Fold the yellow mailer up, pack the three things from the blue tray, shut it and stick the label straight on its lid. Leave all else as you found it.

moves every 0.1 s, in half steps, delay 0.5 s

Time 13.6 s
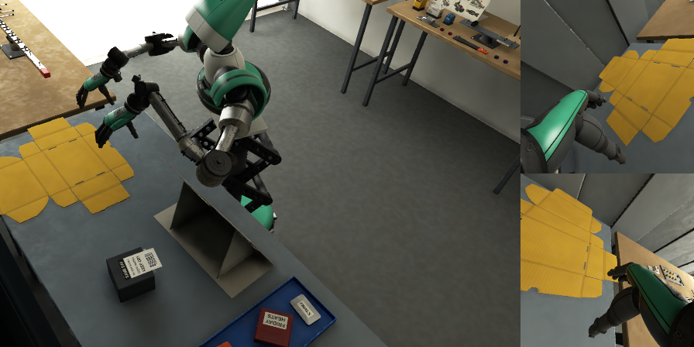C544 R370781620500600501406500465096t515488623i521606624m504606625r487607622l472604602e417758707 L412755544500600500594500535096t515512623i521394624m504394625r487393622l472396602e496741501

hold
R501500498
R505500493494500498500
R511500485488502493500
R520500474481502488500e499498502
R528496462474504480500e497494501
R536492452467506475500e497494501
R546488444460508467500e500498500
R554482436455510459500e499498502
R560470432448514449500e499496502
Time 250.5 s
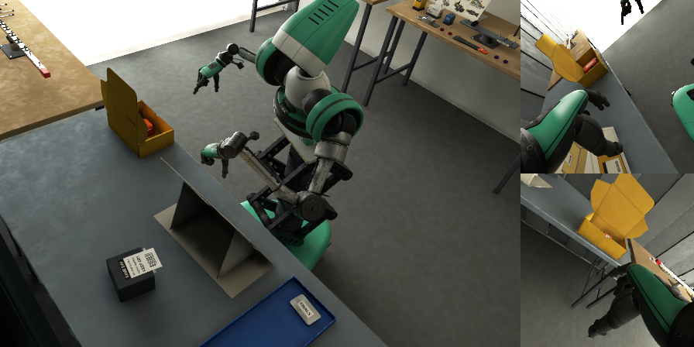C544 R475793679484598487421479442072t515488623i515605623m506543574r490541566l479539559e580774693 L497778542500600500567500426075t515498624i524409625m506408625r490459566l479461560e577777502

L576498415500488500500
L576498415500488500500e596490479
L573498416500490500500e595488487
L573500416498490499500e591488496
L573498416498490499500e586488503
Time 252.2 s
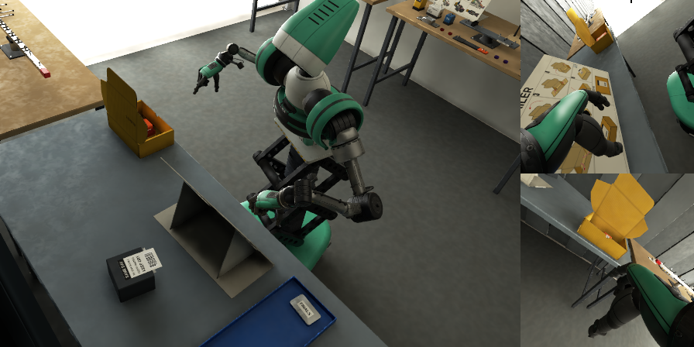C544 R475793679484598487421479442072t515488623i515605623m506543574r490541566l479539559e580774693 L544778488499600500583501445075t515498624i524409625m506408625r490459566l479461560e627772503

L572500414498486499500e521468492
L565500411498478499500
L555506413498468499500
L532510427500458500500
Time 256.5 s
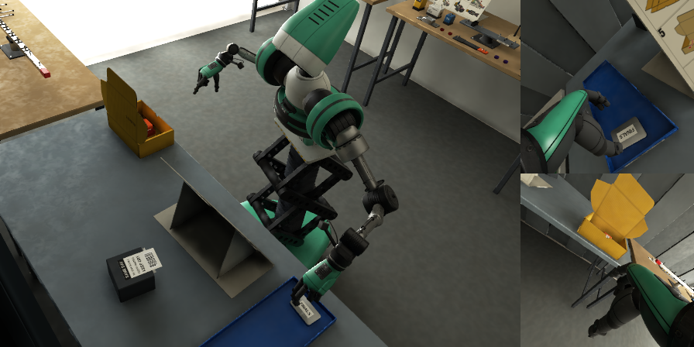C544 R475793679484598487421479442072t515488623i515605623m506543574r490541566l479539559e580774693 L574786425500600500581500559075t515498624i524409625m506408625r490459566l479461560e637765504

Lt500506493m499489492r502452490l491438485
Lt500502498r503483492l499472481
Lt500501499m500497498r503495497l501493492
Ll502497496
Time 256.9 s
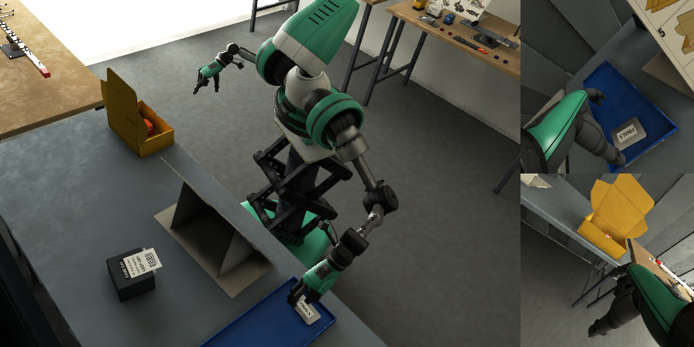C544 R475793679484598487421479442072t515488623i515605623m506543574r490541566l479539559e580774693 L574786425500600500581500559096t513521620i522384617m506390621r488449598l479460580e637765504

hold
hold
hold
hold
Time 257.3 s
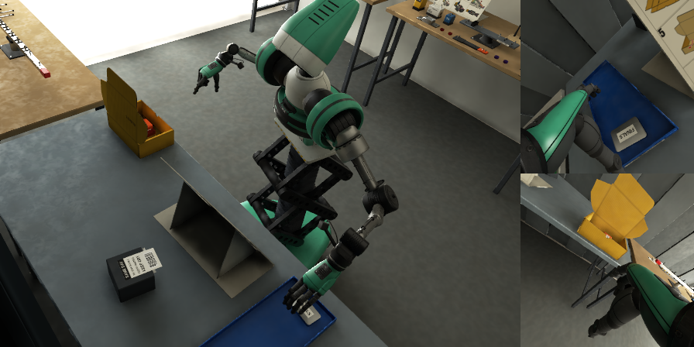C544 R475793679484598487421479442072t515488623i515605623m506543574r490541566l479539559e580774693 L574786425500600500581500559096t515536606i521370607m504370608r487371605l468377586e637765504

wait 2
L500504500500516500500t500497503i500503503m500504503r500503503l501504504
L502508501500530500500t500491508i500509508m500509508r500509508l502508509
L504510500500538500500t500488509i500512510m500512510r500512510l502512511
L504510500500538500500t500490508i500513510m500512509r500513509l501505505
L504508500500538500500t500493505i500507505m500506504r500506504l500505504
L502508501500538500500t500495503i500506504m500506504r500505503
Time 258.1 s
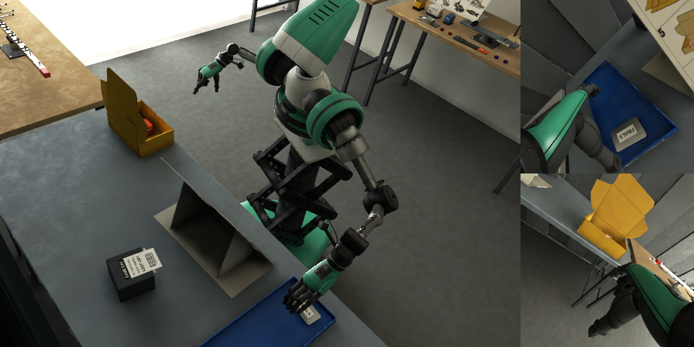C544 R475793679484598487421479442072t515488623i515605623m506543574r490541566l479539559e580774693 L574786425500600500581500559096t515536606i521370607m504369608r488369604l470376585e637765504

L502508501501538498500t500496502m500504502r500503502
L504510500501536498500t500497502i500505502m500502501
L504508500500536500500t500491502i500510503m500506501
L504510500500538500500t500502499i500500499m500501500
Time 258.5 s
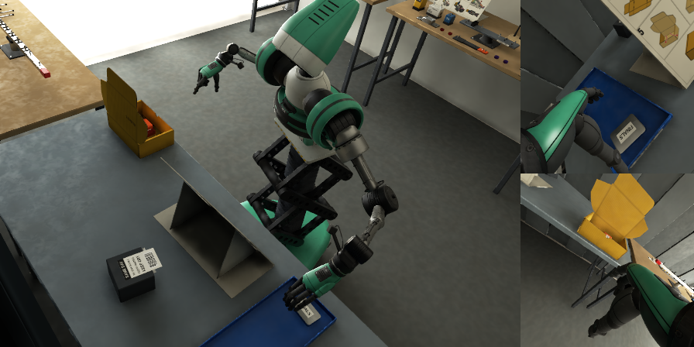C544 R475793679484598487421479442072t515488623i515605623m506543574r490541566l479539559e580774693 L574788426500600500593500538096t515525615i521382617m504382618r488381615l472387596e636763501

L502510501500538500500t500502499m500499500
L504510500499538497500i500495498
L504510502499538497500m500499500
L504508502500538500500
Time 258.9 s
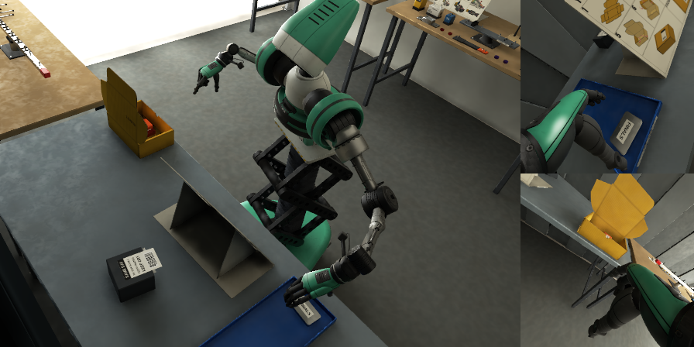C544 R475793679484598487421479442072t515488623i515605623m506543574r490541566l479539559e580774693 L575790426500600500599500511096t515519619i521388621m504387622r488387618l472390598e633760497

L504510500500536500500
L504510500500536500500
L504510500501538498500
L504508500501538498500
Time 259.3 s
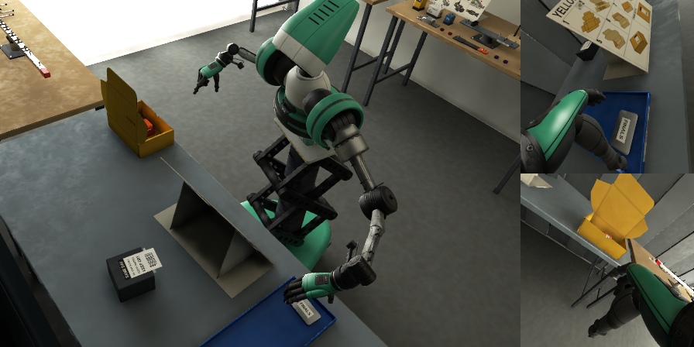C544 R475793679484598487421479442072t515488623i515605623m506543574r490541566l479539559e580774693 L576792426500600500598500480096t515519619i521388620m504388622r488387618l472390598e629754492

L506508501500536500500
L506510501500536500500
L508512501500538500500
L506514501501536498500
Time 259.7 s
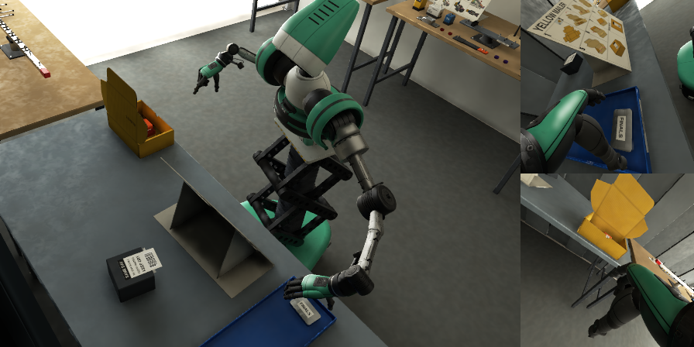C544 R475793679484598487421479442072t515488623i515605623m506543574r490541566l479539559e580774693 L576795426500600500589500455096t515519619i521388620m504388622r488387618l472390598e624749487

L504532500501528498500
L503550499498518499500
L502550501498510499500
L502536501
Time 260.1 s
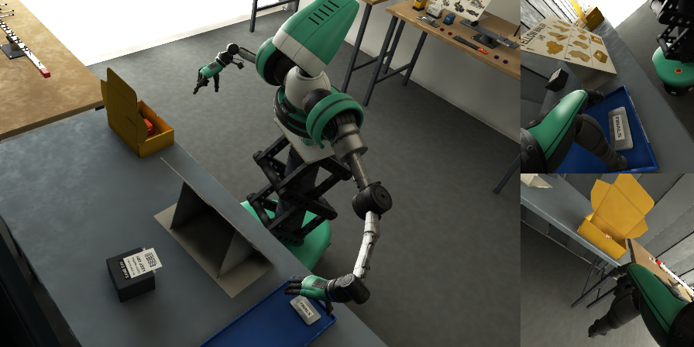C544 R475793679484598487421479442072t515488623i515605623m506543574r490541566l479539559e580774693 L577797426500600500576501435096t515519619i521388620m504388622r488387618l472390598e620746484

L500518500
hold
L500500500
hold
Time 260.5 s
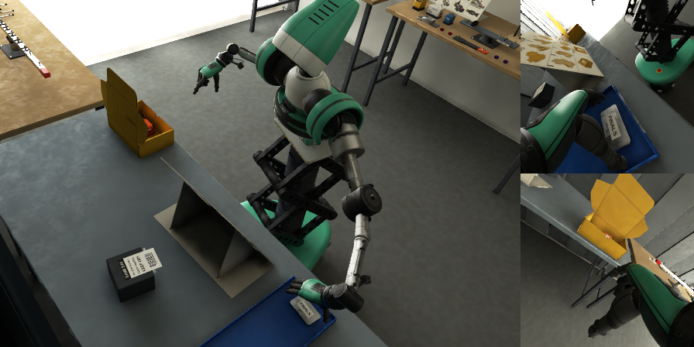C544 R475793679484598487421480442072t515488623i515605623m506543574r490541566l479539559e580774693 L577804426500600500560500420096t515519619i521388620m504388622r488387618l472390598e611748482

hold
hold
hold
hold
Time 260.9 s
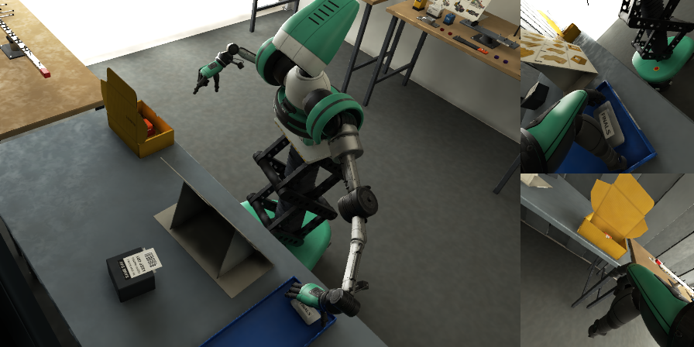C544 R475793679484598487421479442072t515488623i515605623m506543574r490541566l479539559e580774693 L577808426500600500559500419096t515519619i521388620m504388622r488387618l472390598e609749482

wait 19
Li500499499
Lt500494503i500504503m500506503r500506503l500506504
Lt500489505i500509505m500512503r500511504l500510506
Lt500489505i500511505m500512503r500511503l501509506
Lt500491502i500513502m500510501r500510501l501507504
Lt500492501i500510501m500499501r500511500
Lt500499500i500504500m499500500r500505500l500504502
Lt500479503i500505502m500505500
Lt501461503i499514503m500511500r500504501
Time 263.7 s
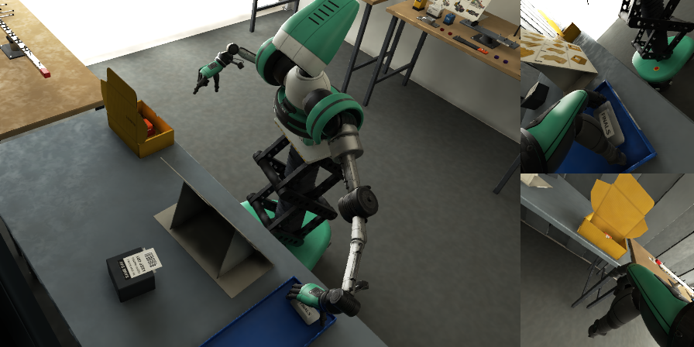C544 R475793679484598487421479442072t515488623i515605623m506543574r490541566l479539559e580774693 L577807426500600500559500419096t515512623i521394624m504396625r488395621l472397603e610749483

Lt501450499i499522503m500512500r500506501
Lt501453499i499524503m500513500
Lt500454498i500525502m501514500
hold
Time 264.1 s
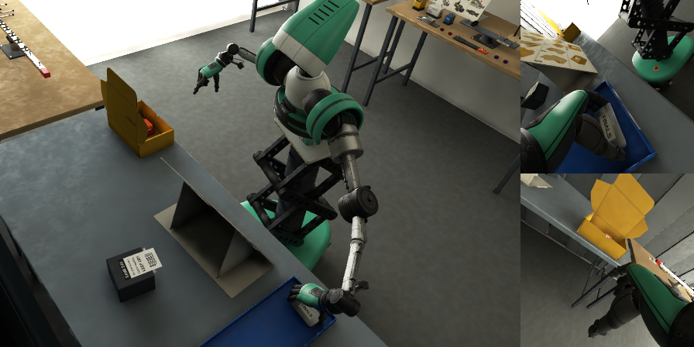C544 R475793679484598487421479442072t515488623i515605623m506543574r490541566l479539559e580774693 L577808426500600500559500419093t515509623i521402625m504399626r488403621l472403606e610749483

hold
hold
hold
hold
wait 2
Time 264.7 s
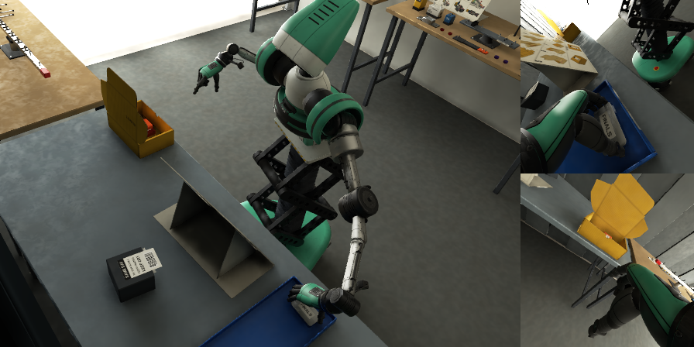C544 R475793679484598487421479442072t515488623i515605623m506543574r490541566l479539559e580774693 L577807426500600500559500420089t516504625i521401626m504400625r488401621l472404607e610748483

Lt499454498
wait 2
L500498500
L500496500502498501500
L500488500
L500476500
L502446501t502456497i499522502
L500414504t501516499i500501498m500509500r500513500l500508503
L499410517500498500500t500530501i500491498m500501500r500507499l500506502
L499438528t499531501i501487498m500495500r500499499l500503501
L498474521502498501500t500516499
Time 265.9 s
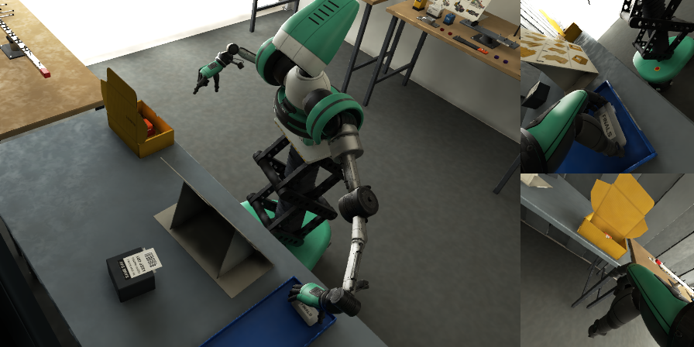C544 R475793679484598487421479442072t515488623i515605623m506543574r490541566l479539559e580774693 L577806426500600500560500420085t515502626i521402626m504402626r488402622l472404607e610748482

Lt500507499i500495499
L500502500
hold
hold
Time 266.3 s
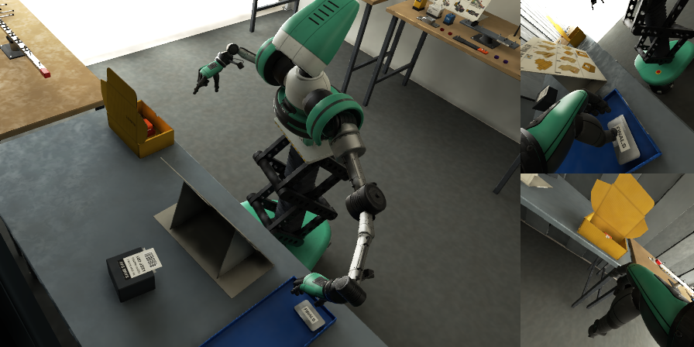C544 R475793678484598487421480442072t515488623i515605623m506543574r490541566l479539559e580774693 L578792427500600500561500420045t515479625i521421626m504418626r488416622l472410609e616744483

hold
hold
hold
hold
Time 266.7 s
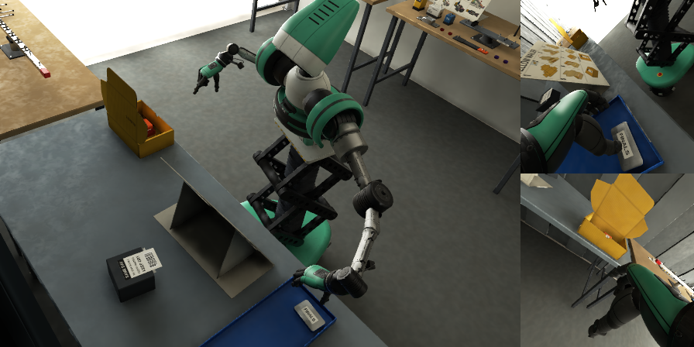C544 R475793679484598487421480442072t515488623i515605623m506543574r490541566l479539559e580774693 L578789430500600500562500421069t515495624i521411625m504411626r488410621l472409608e620743484

Le496510500
Le490520502
Le483530504
L500498500
hold
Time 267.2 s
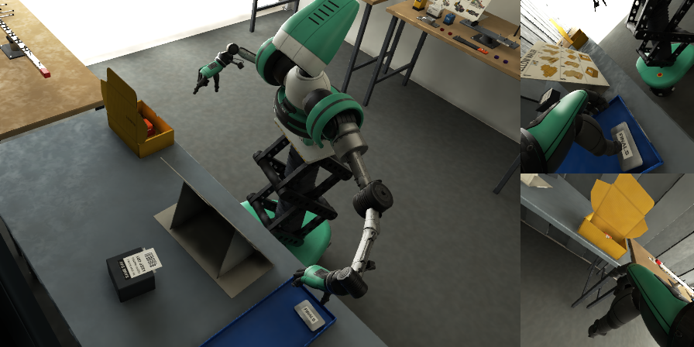C544 R475793679484598487421479442072t515488623i515605623m506543574r490541566l479539559e580774693 L578789430500600500562500421070t515495624i521411625m504411626r488410621l472409608e620743484

Le496506500
hold
hold
hold
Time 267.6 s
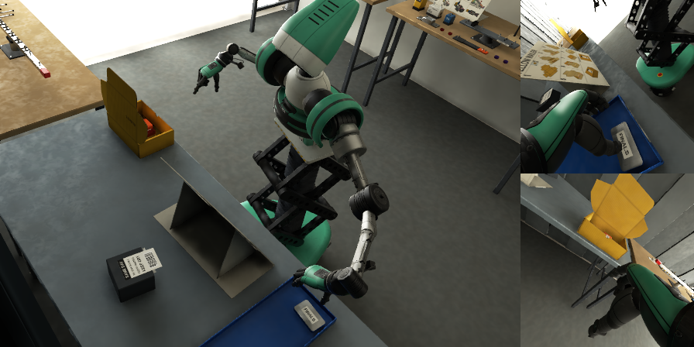C544 R475793679484598487421479442072t515488623i515605623m506543574r490541566l479539559e580774693 L578789430500600501562501421070t515495624i521411625m504411626r488410621l472409608e618746484

hold
hold
hold
hold
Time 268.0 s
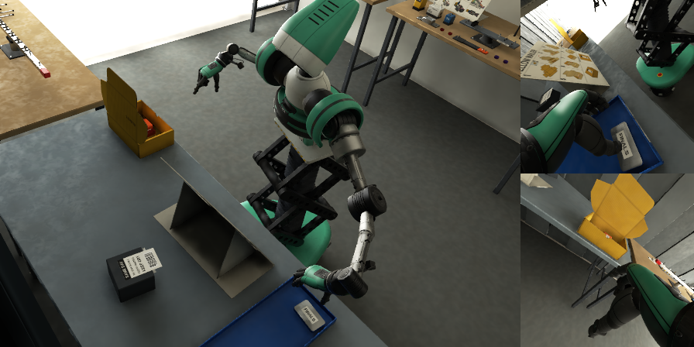C544 R475793679484598487421479442072t515488623i515605623m506543574r490541566l479539559e580774693 L578789430500600500562500421070t515495624i521411625m504411626r488410621l472409608e617748484

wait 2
L499490487500502500500t500502500i500499500m500499500r500499500l500499500
L500482476498504499500t500507500i500493500m500493500r500493500l500494498e478464481
L501482478t500512500i500488500m500488500r500490500l500490496e484468487
Lt500515498i500489500m500484499r500488500l500488494e493488495
Lt500516495i500485495m500484496r500485497l500489494
Lr500487497
Lt500506497l500496497
Li500497499r500497499l500497497
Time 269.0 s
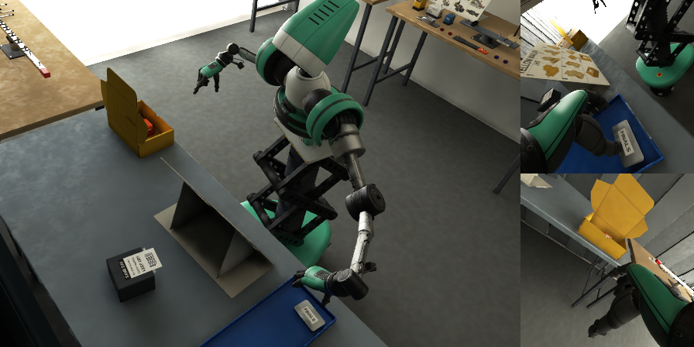C544 R475793679484598487421479442072t515488623i515605623m506543574r490541566l479539559e580774693 L577787427500600500560500420074t515498624i521409625m504409626r488408621l472407608e614745482

Ll500496497
Ll499496497
hold
Ll499497498
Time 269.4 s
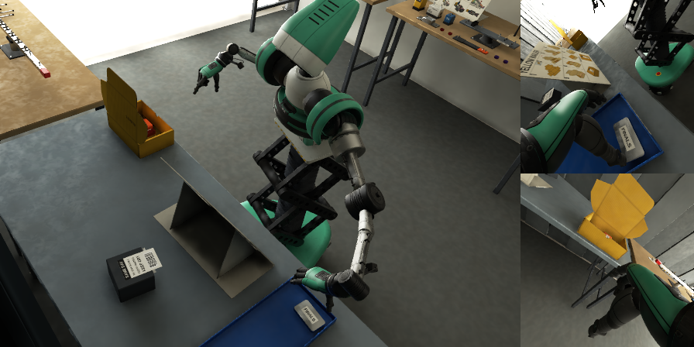C544 R475793679484598487421479442072t515488623i515605623m506543574r490541566l479539559e580774693 L578786426500600500560500420096t515517620i521390621m504389622r488388619l472393601e614743482

hold
hold
Ll500500499
Ll500501500
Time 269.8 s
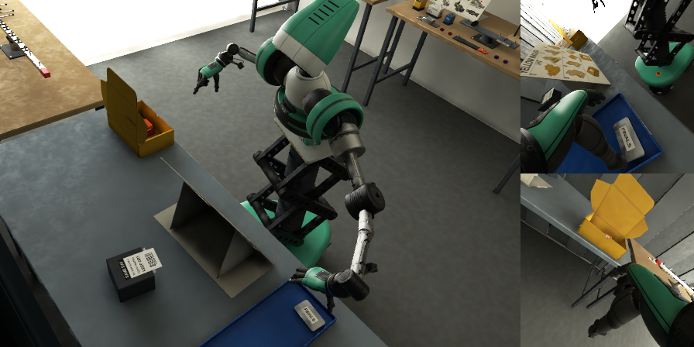C544 R475793679484598487421479442072t515488623i515605623m506543574r490541566l479539559e580774693 L577786426500600500560500420096t515518620i521388621m504388622r488387618l472392600e614744482

hold
hold
hold
hold
